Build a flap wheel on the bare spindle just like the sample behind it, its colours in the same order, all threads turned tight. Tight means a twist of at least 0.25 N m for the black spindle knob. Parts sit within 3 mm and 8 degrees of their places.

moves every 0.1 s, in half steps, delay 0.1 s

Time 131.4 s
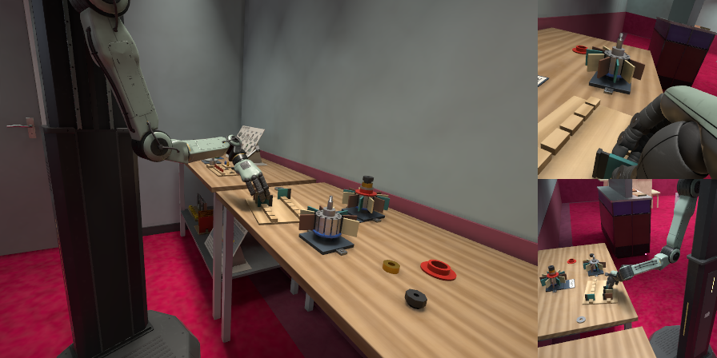C515 R501584494543590499527486405004t519545649i531568650m508568650r486549579e408534458

Rt500500499i499499500m500495500
Rt501504498i499497499m500499499
Rt501511496i499495497m500497497r500500498
Rt502517495i499493497m500496497r500500496
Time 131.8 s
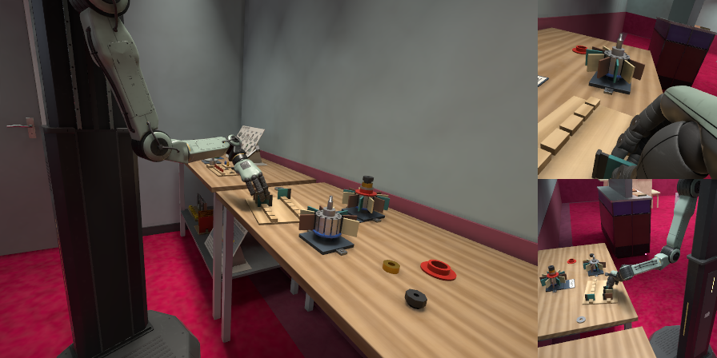C515 R501584494543590499527486405002t519545649i531566650m508566650r486549579e408534458

Rt502517495i498493498m500494497
Ri498492498r500500497
R500498500i498491497m499493497r500500497
R500492500r500500497
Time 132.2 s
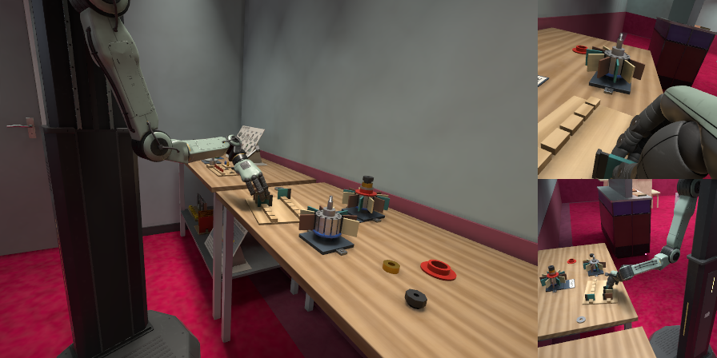C515 R501583494543590499526486405000t519547649i531566651m509566650r486549574e408534458

R500478500r500501497
R501462494i498492497r500501497
R515456467500496500500
R531458437500492500500r500501497
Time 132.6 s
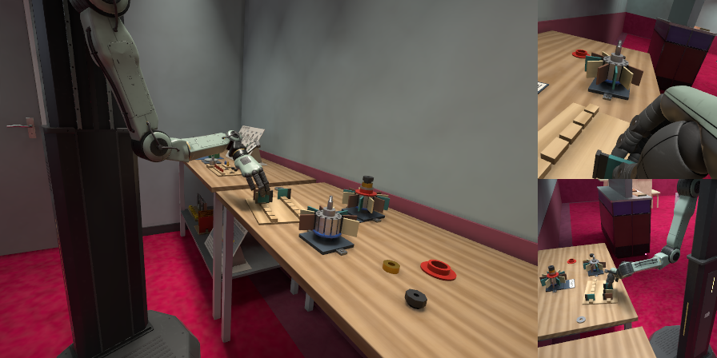C515 R502576491543591499528486405000t519546649i531565650m508566650r486550570e408534456

R539466419500490500500
R541470413501488498500
R542470411501488498500r500501499
R542472411500488500500
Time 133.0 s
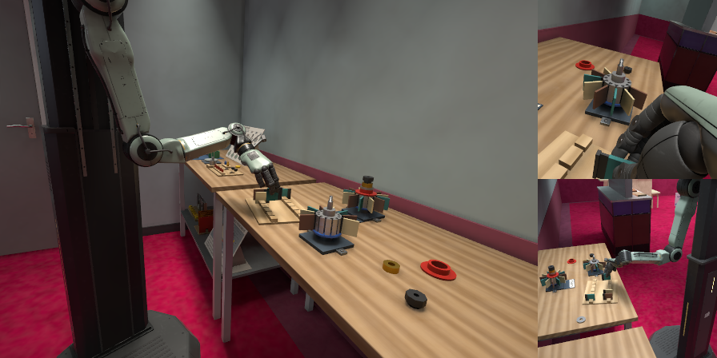C515 R511569473542591504536488408000t519546649i531565650m508566650r486551568e404536447

R545474410500488500500
R545474410501488498500
R543472409501488498500
R543472409501490498500
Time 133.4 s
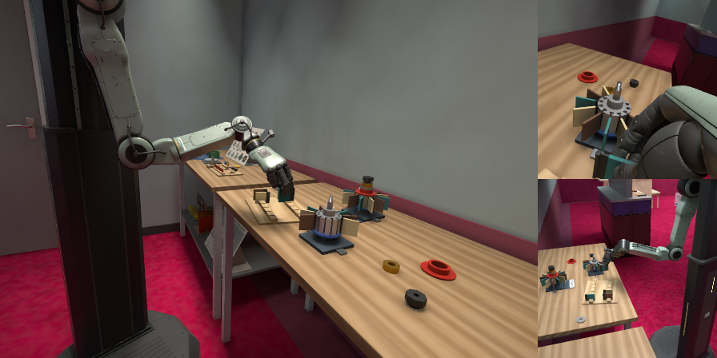C515 R521563453540591510545489412000t519546649i531565650m508566650r486551568e403537441

R545472410501490498500
R545474410498488499500
R543478414498488499500
R539484419501490498500
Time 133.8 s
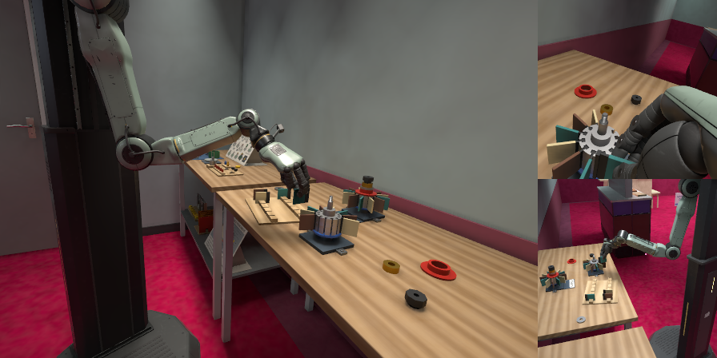C515 R531557433539591514554490416000t519546649i531565650m508566650r486551568e408536438

R536496428501492498500
R532510440500494500500
R520518463500496500500
R508522484
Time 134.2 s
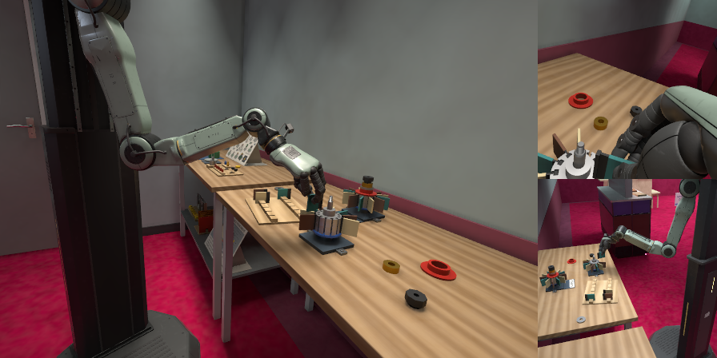C515 R537558420538591517558491419000t519546649i531565650m508566650r486551568e412535435

hold
R500504500
hold
hold
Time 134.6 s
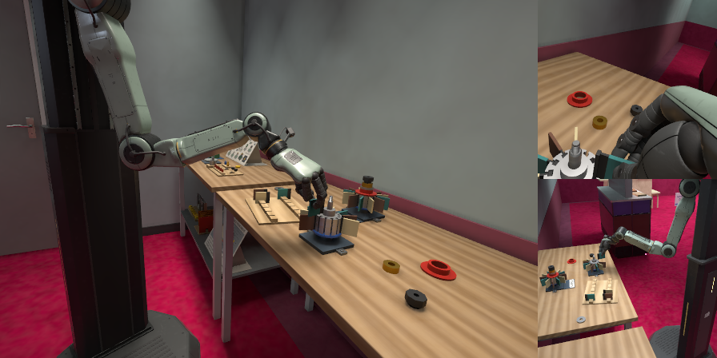C515 R537560419538591517558490419000t519546649i531565650m508566650r486551568e412536435

hold
R498502503500506500500
R497502505501512498500
R499502506501512498500
R500502504500510500500
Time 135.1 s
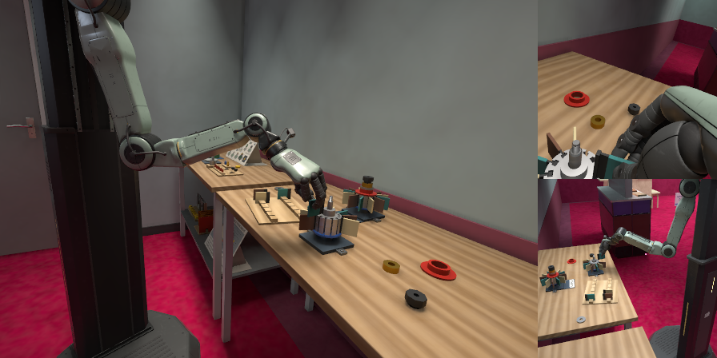C515 R537561420540590514552490415000t519546649i531565650m508566650r486551568e412536436

R499502502
R500504500502502501500
R500508500
R500508500
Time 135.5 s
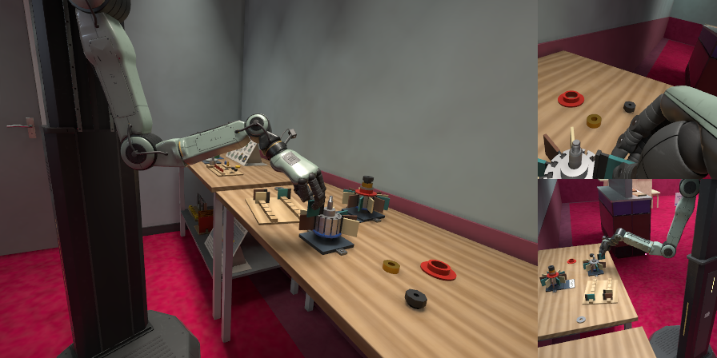C515 R537562421540591514550491414000t519546649i531565650m508566650r486551568e412535436

R498510499
R498510499
R500510500
R500510500
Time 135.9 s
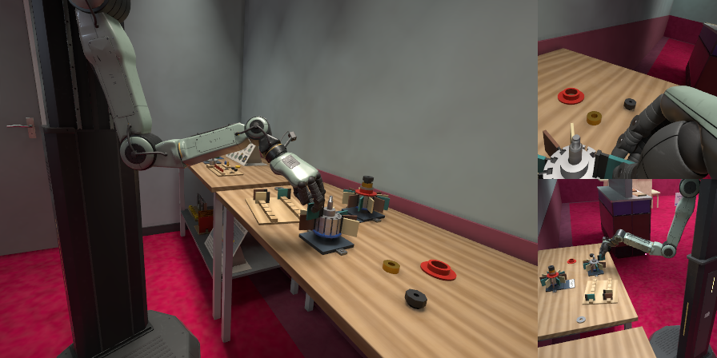C515 R537564420540591514550491414000t519546649i531565650m508566650r486551568e412536436

R500506500
hold
R500500500
hold
R500502500
R500518500
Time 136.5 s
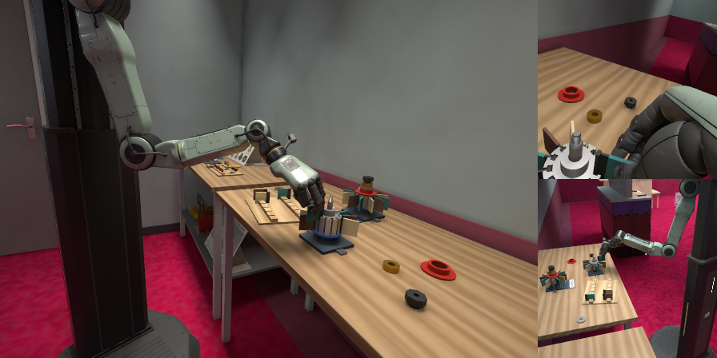C515 R537565421540591514550491414000t519546649i531565650m508566650r486551568e411536436

R498536499
R498542499
R500538500
R498526503500506500500
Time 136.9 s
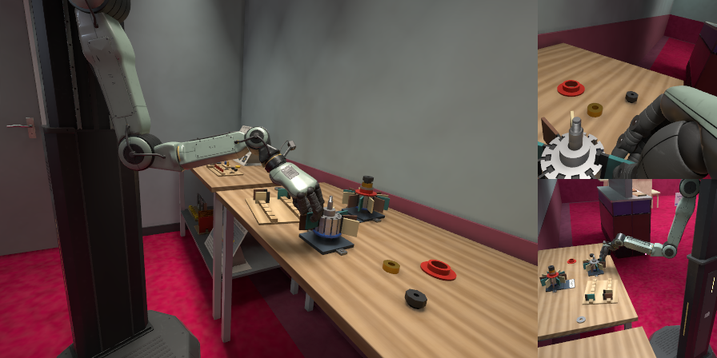C515 R537573420540591514550491414000t519546649i531565650m508566650r486551568e410536436

R496514507498512499500
R495504513498522499500
R492502521500530500500
R491502523502534501500t501515495i499493497
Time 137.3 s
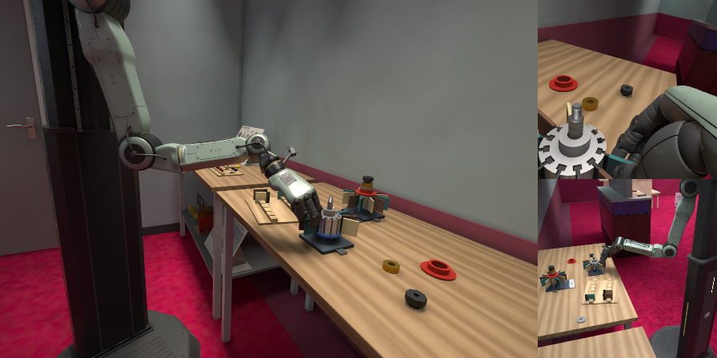C515 R536575422542590508538490408000t519547649i531566650m508566650r486551568e412536438

R494500522502534501500
R496500523499534502500
R496500523499534502500
R497500521500530500500
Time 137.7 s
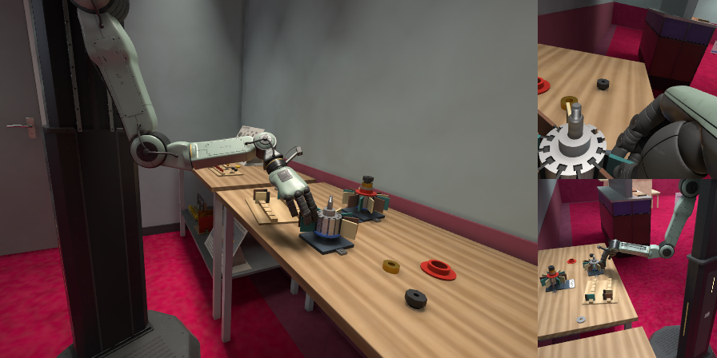C515 R534575427543590496510491401000t519547649i531566650m508566650r486551568e419533442

R499500518500522500500
R499500506499502502500
R500498496501484503500
R499498490502480501500
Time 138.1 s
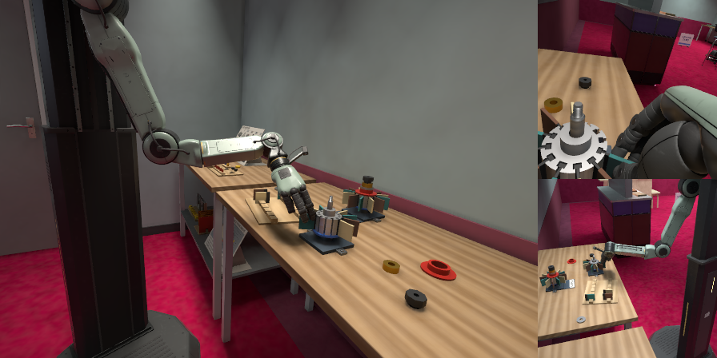C515 R534576429542590493504490401000t519547649i531566650m508566650r486551568e421533443

R500500493500484500500
R499500497500490500500
hold
hold
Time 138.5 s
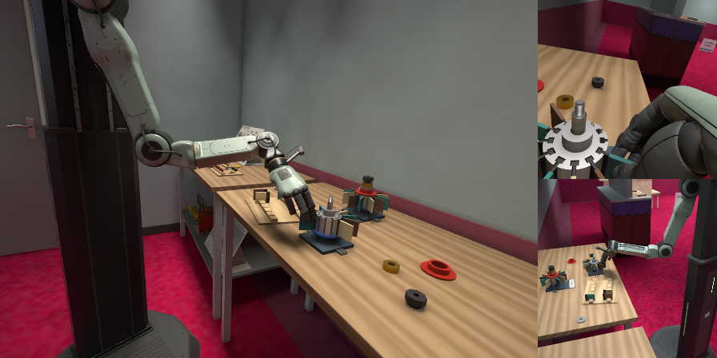C515 R534575428542591498514491401000t519547649i531566650m508566650r486551568e418534442

Rt500511496i498494498m500495497
Rt500504499i499498499m500498499
Rt500499500i500501500m500501500
hold
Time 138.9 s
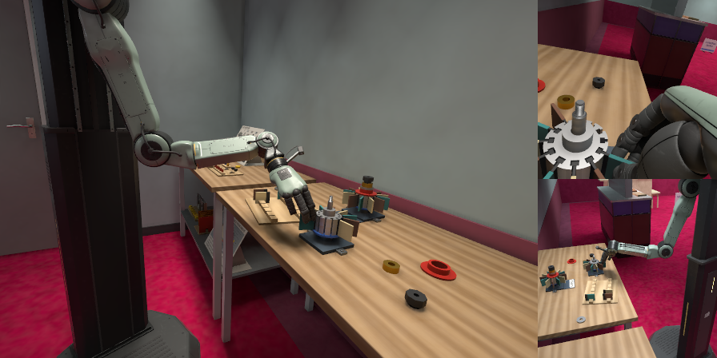C515 R534575428542591498514491401001t519546649i531567650m508566650r486551568e418534442

Rt500499500i500501500m500501500
Ri500501500m500501500
Rt500497500i500503500m500503500
Rt500494500i500505500m500505500r500499503
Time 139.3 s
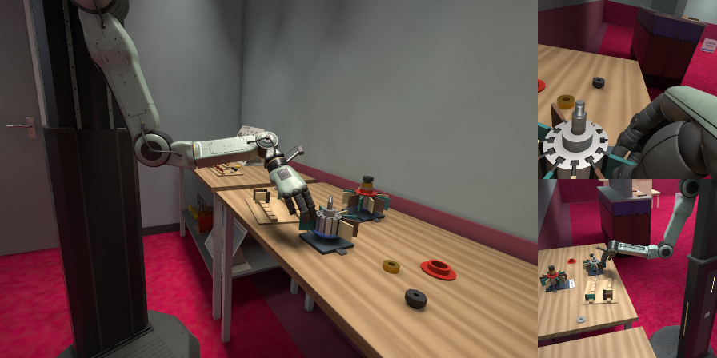C515 R534575428542591498514491401006t519544649i531569650m508569650r486551568e418534442

Rt500495500r500498507
Rt500498500r500497508
Rr500499507
Rr500499505
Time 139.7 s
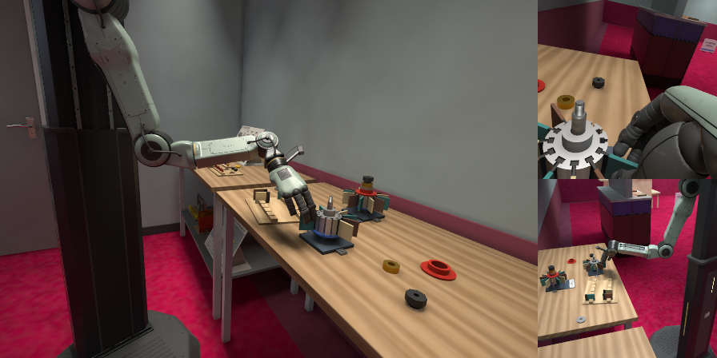C515 R534575428542591498514491401014t519540649i531573650m508573650r486548576e418534442

R500498500r500500503
R500480500
R498460503r500500501
R490450520
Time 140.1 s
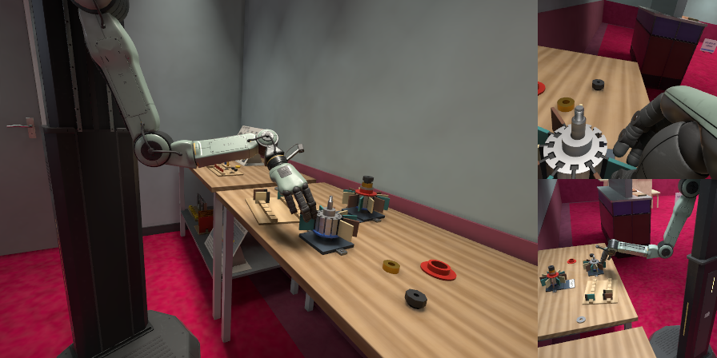C515 R534571428542590498514491401014t519540649i531573650m508573650r486548579e418534442

R480452542498498499500
R469472568498496499500
R460492586499496497500
R457506591499496497500
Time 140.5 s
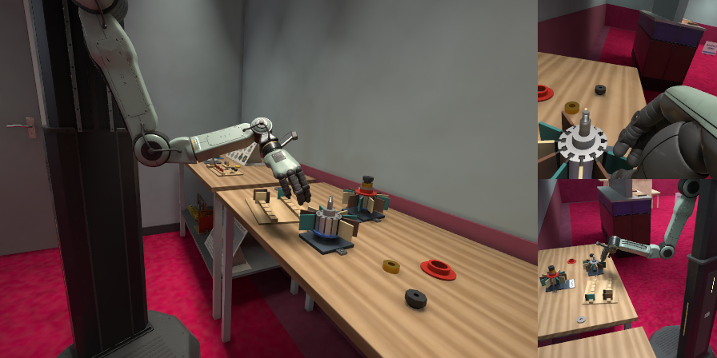C515 R528564442544590498516490402014t519540649i531573650m508573650r486548580e414535445

R457512591498494499500
R457516591500494500500
R455516590500494500500
R455516590500494500500
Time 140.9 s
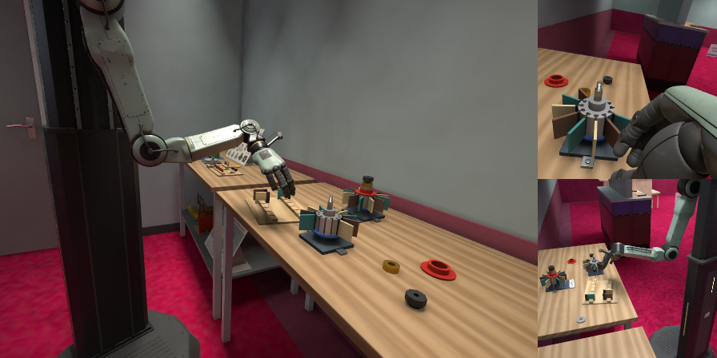C515 R518566462545589498520488403014t519540649i531573650m508573650r486548580e409535448

R456516593501494498500
R456514593501494498500
R457514591498496499500
R458514589498496499500
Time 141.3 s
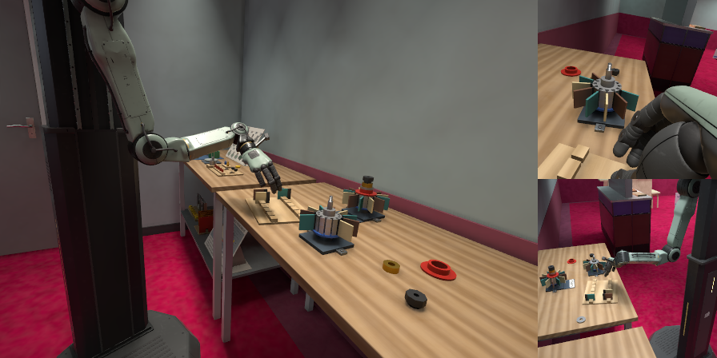C515 R508569482547588499522487403014t519540649i531573650m508573650r486548580e408535453

R459516587501494498500
R462518582501494498500
R466520573
R474522552502496501500
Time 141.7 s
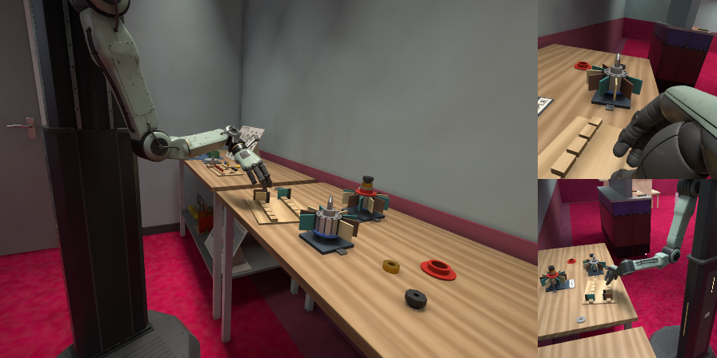C515 R500573500549587500525485404014t519540649i531573650m508573650r486548580e408533461

R484520535502496501500
R492512516
hold
hold
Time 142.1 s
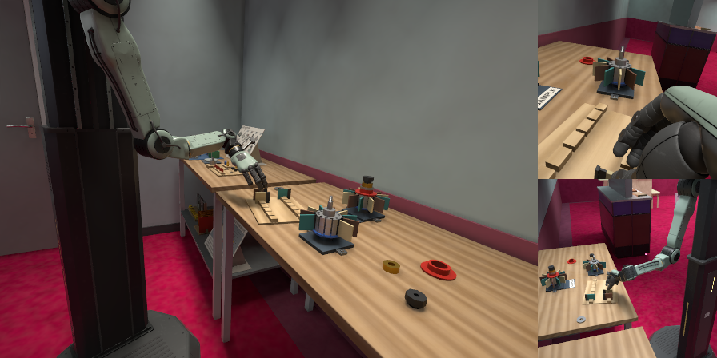C515 R498576505549587501527486405014t519540649i531573650m508573650r486548580e408533462

hold
hold
R499520497
R499538497
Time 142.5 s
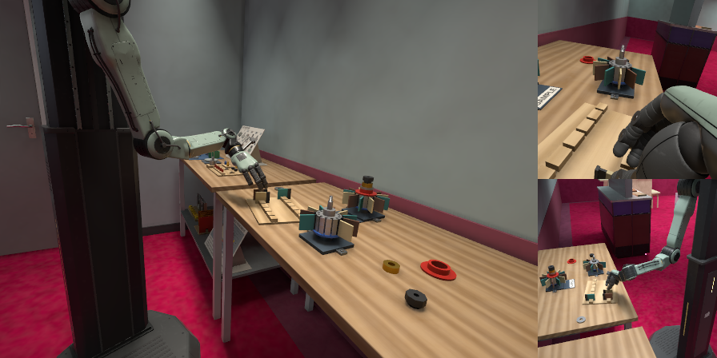C515 R498578504549587501527486405014t519540649i531573650m508573650r486548580e408533462

R501536498
R500526500
R499514502
R499504502
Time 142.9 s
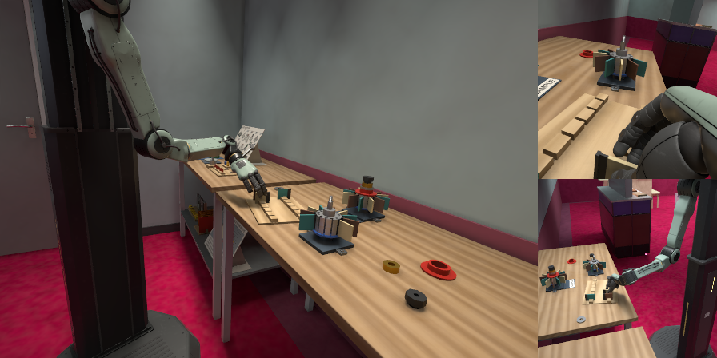C515 R498584504549587501527486405014t519540649i531573650m508573650r486548580e408533462

hold
hold
Rt500504500i499495500m500496500
Rt500506500i499494500m500495500
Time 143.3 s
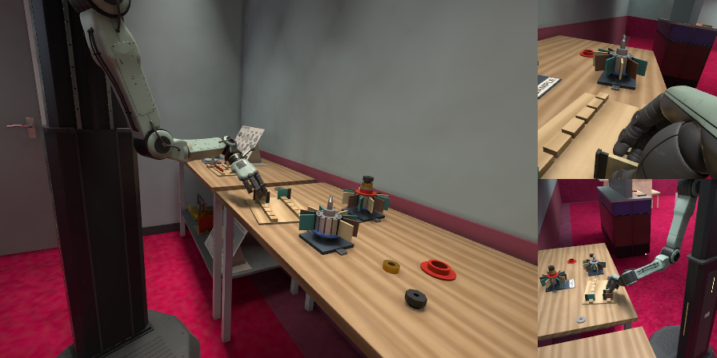C515 R498584504549587501527486405012t519541649i531572650m508572650r486548580e408533462

Rt500506500i500493500m500495500
Rt500506500i500493500m500494500
Rt500501500i500496500m500494500
Rt500503499i499496499m500499499
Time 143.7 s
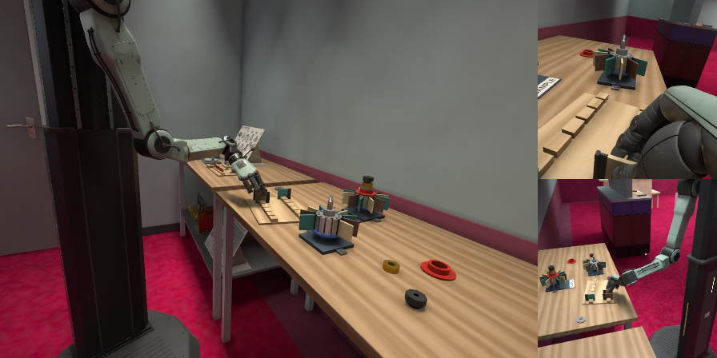C515 R498583504549587501527486405002t519545650i531566651m509566651r486548580e408533462

Rt501509497i499495498m499498498r500500499
Rt502516495i499493497m499496497r500500496
Rt502518494i498491497m499494497
Ri498491496r500500496
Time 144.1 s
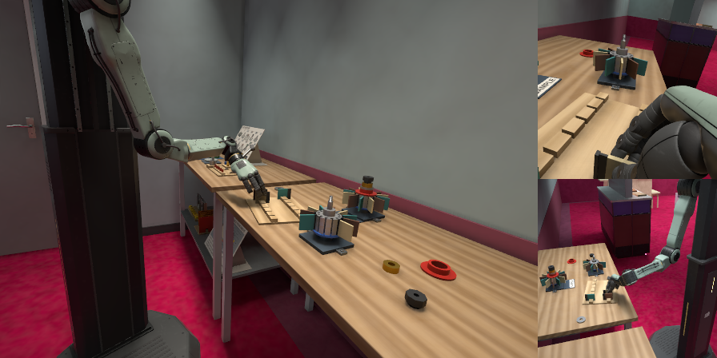C515 R498584504549587501527486405000t519546649i531565651m508566650r486548576e408533462

Rm500493497r500500497
R501498498i498490496r500500497
R501486498r500501497
R501468498
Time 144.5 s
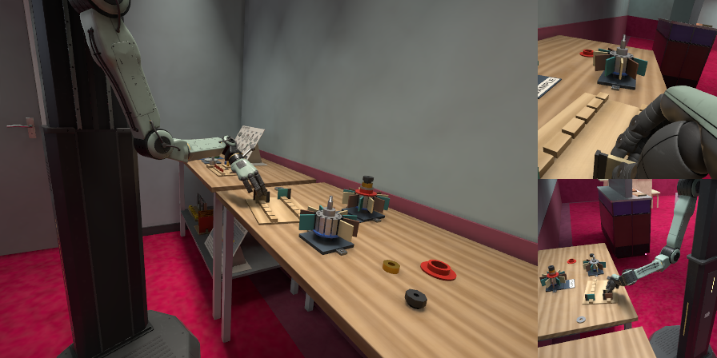C515 R498582504548587501527486405000t520546649i532565650m509565650r486549573e408533462

R507458481500498500500r500501497
R521460450500494500500
R533464426500492500500i497491497r500501497
R540468414500490500500
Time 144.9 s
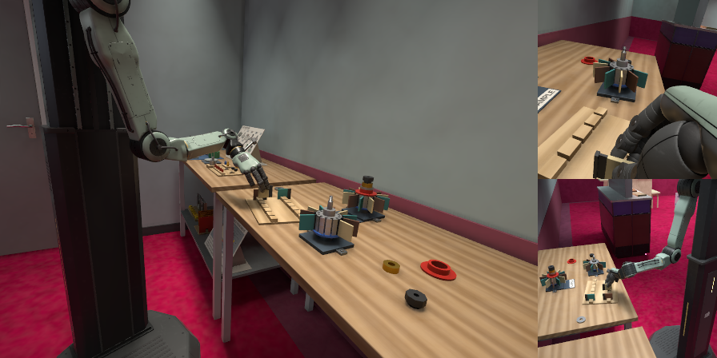C515 R503573492548588504532487406000t519546649i531565651m509566650r486550569e406535455

R541474413501490498500
R542476411501490498500r500502499
R540476410500490500500
R541476408500490500500
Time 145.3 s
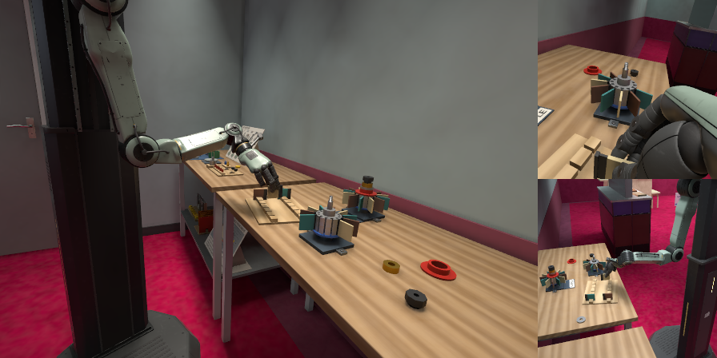C515 R513567472546588509540489409000t519546649i531565651m509566650r486552567e402537445

R543476409499490497500
R541476408499490497500
R541476408501490498500
R541476408501490498500
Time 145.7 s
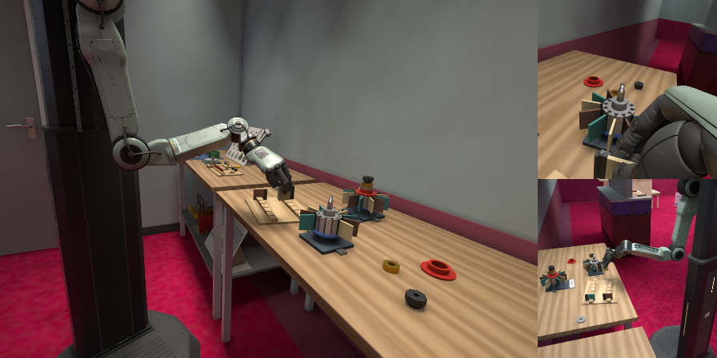C515 R521562455546588513546489412000t519546649i531565651m509566650r486552567e400537440

R542476411501492498500
R542476411500492500500
R541478413498490499500
R540484417498490499500
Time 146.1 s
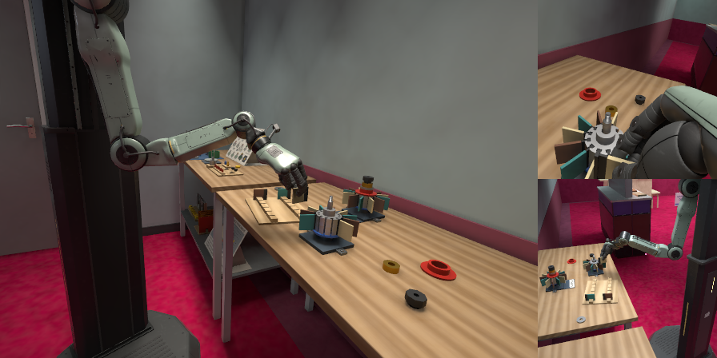C515 R530557435544588517553490416000t519546649i531565651m509566650r486552567e404537438

R536494424500492500500
R531506432501494498500
R524516452501496498500
R513522475
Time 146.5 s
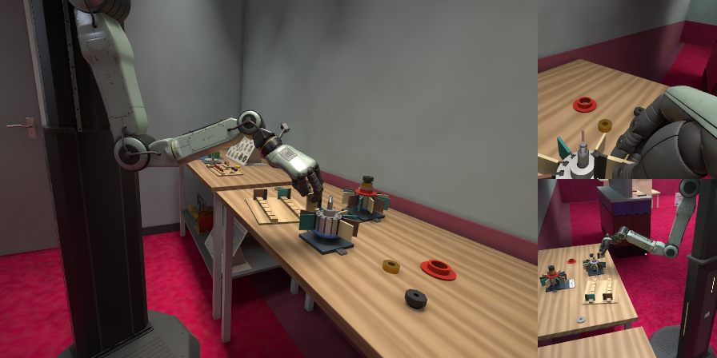C515 R537558420543588521558491419000t519546649i531565651m509566650r486552567e409536435

R505518491
R501508498
hold
hold
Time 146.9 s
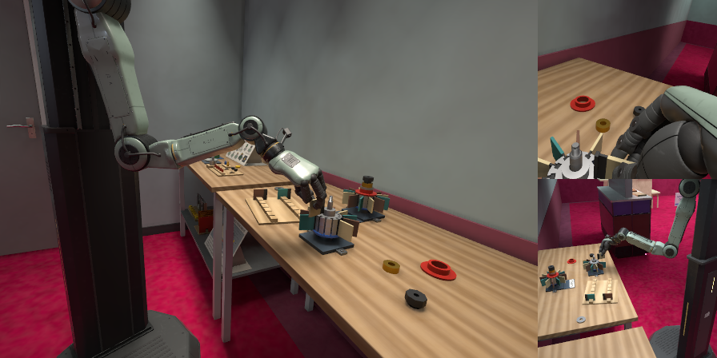C515 R537560419543588520558490419000t519546649i531565651m509566650r486552567e409536435

R499502502502504501500
R498502503503510502500
R498502503503512502500
R498502503503510502500
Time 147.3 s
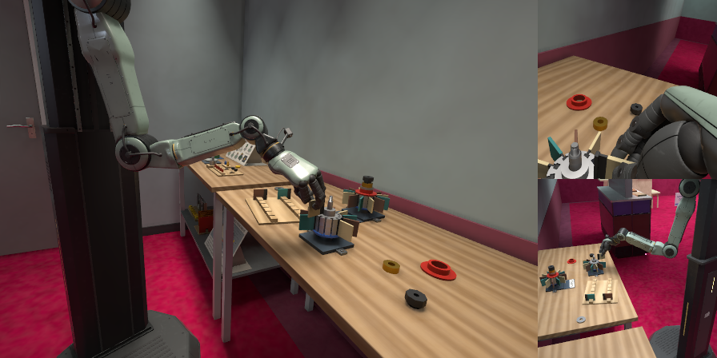C515 R537561420544588520553492416000t519546649i531565651m509566650r486552567e409536435

R499502502
R502502501502502501500
R500504500
R500508500
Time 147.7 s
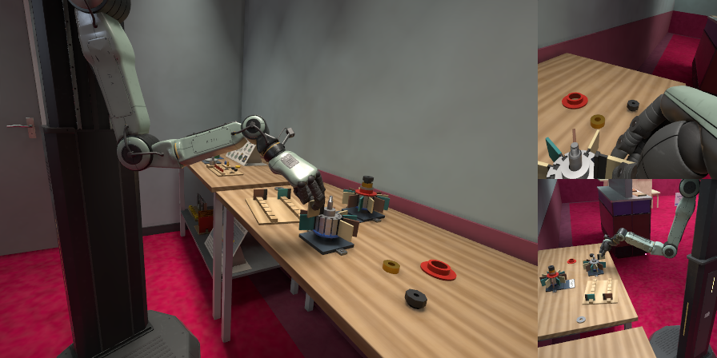C515 R537561420544588520551494414000t519546649i531565651m509566650r486552567e410536435

R500512500
R500510500
R498510499
R498510499
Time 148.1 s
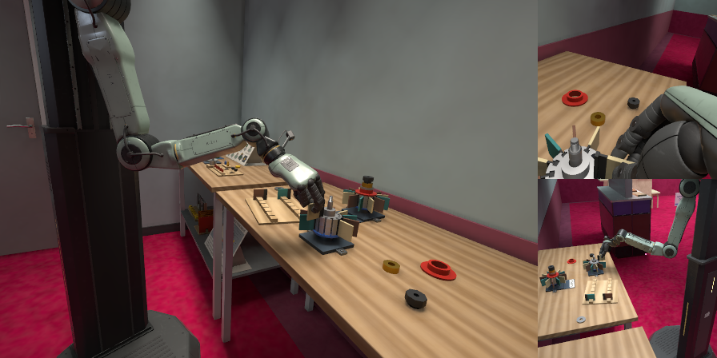C515 R537564420543588520551494414000t519546649i531565651m509566650r486552567e409536435

R500508500
hold
hold
hold
R500518500
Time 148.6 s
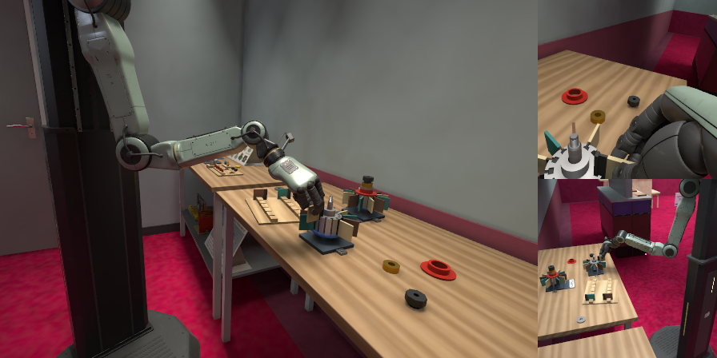C515 R537565420543588520551494414000t519546649i531565651m509566650r486552567e409536435

R500536500
R498542499
R498540499
R498528503500506500500
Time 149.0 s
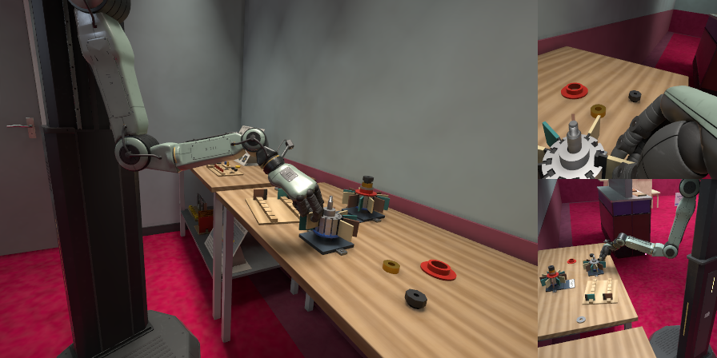C515 R537572420543588520551494414000t519546649i531565651m509566650r486552567e408536435

R495514509500514500500
R492506514500522500500
R490502520500530500500
R491500523499534502500
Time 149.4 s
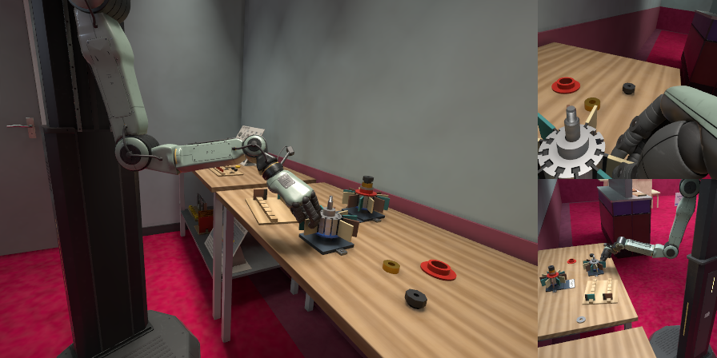C515 R536575422546588514539494408000t519546649i531565651m509566650r486552567e409536437

R495500525499536502500
R496502523500536500500
R496500523500534500500
R497500521499528502500
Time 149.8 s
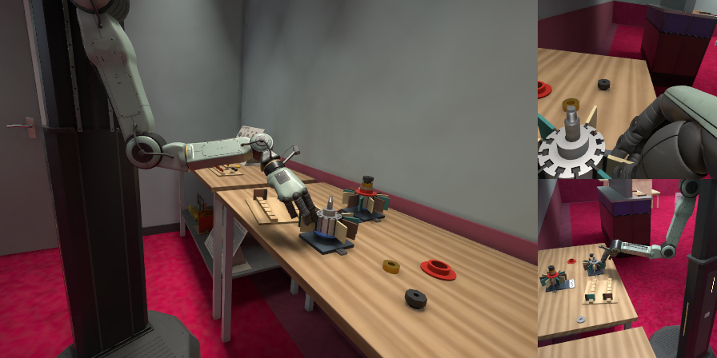C515 R534576426548588500512494401000t519546649i531565651m509566650r486552567e416534441

R499500518499520502500
R501500505502502501500
R501500494502482501500
R499500490500478500500
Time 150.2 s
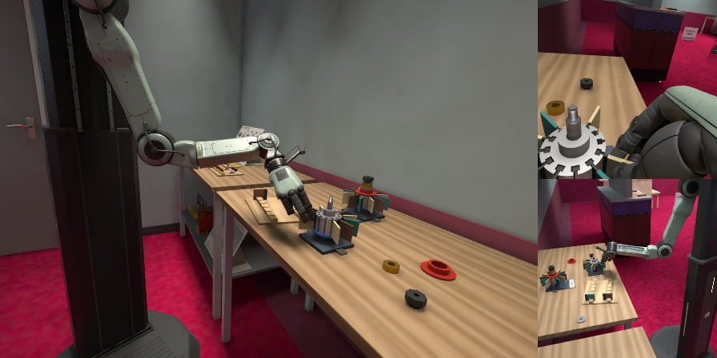C515 R534575428548588496504494400000t519546649i531565651m509565650r486552567e417534442

R499500495500484500500
R499500497500492500500
hold
hold
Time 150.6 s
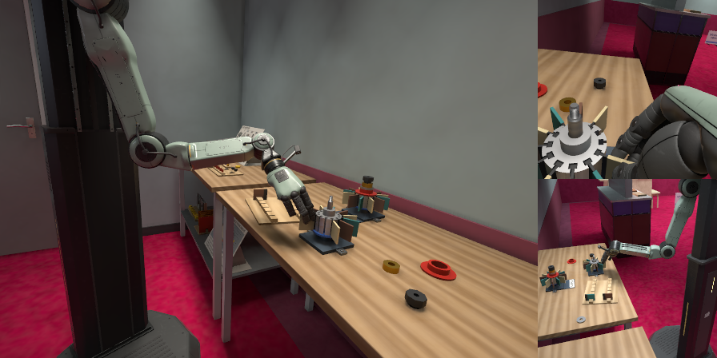C515 R534575427548588501514494401000t519546649i531565651m509565650r486552567e414535441

hold
hold
Rt501513496i499494498m499495498
R500500500t500504498i500498499m500498499
Rt500499500i500501500m500501500
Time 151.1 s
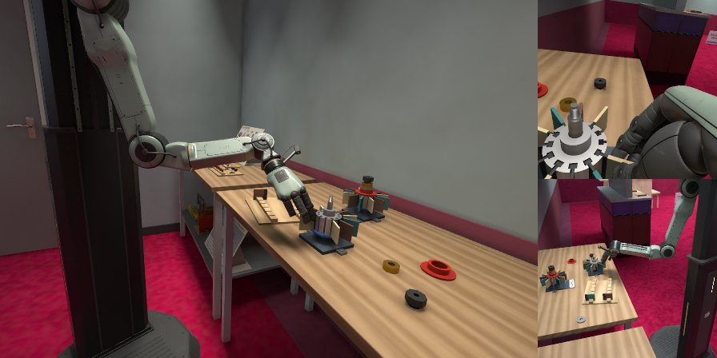C515 R534575427548588501514494401000t519546649i531565651m508566650r486552567e414535441

hold
Ri499501500m500501500
Rt500499500m500501500
Rt500497500i500503500m500503500
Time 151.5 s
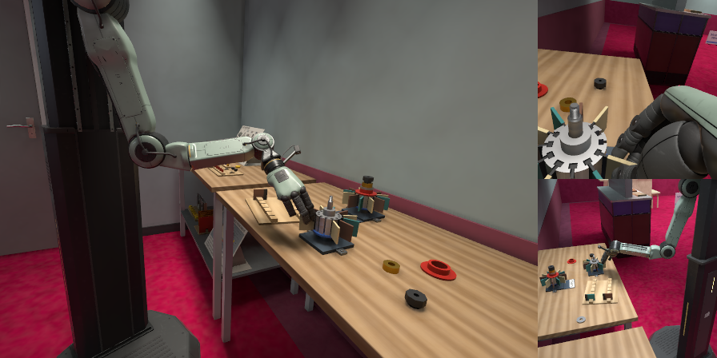C515 R534575427548588501514494401004t519544649i531567651m509567650r486552567e414535441

Rt500494500i500507500m500506500r500498503
Rr500497507
Rt500498499i500503499m500503500r500497508
Rr500499507
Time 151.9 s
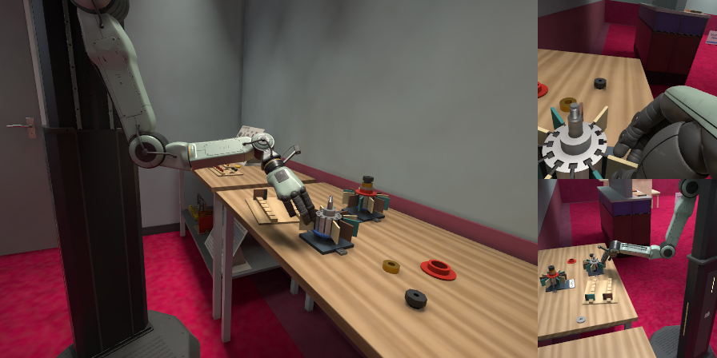C515 R534575427548588501514494401015t519539649i531573650m509573650r486549574e414535441

Rr500499505
R500496500
R500480500r500500502
R498462503
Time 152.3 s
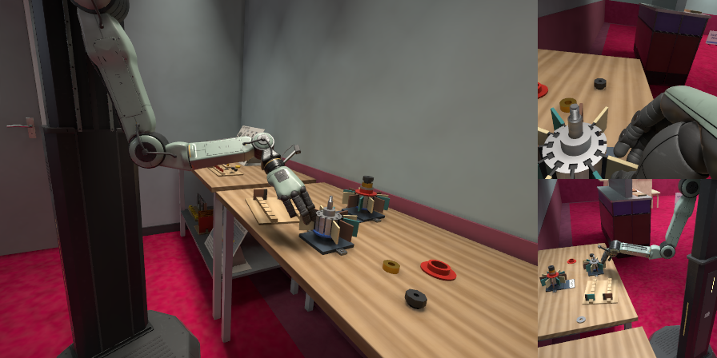C515 R534572427548588501514494401015t519539648i531573650m509573650r486548579e414535441

R490450520499498502500
R481450543
R472470567498498499500
R464490583498496499500
